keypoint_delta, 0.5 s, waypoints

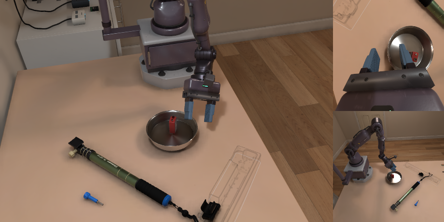R 62 660 724, -15 71 -69, -94 -31 -11, 50. Camera 730, -3 66 75, 100 4 0

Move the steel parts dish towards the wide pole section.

R506438504500500500500500500
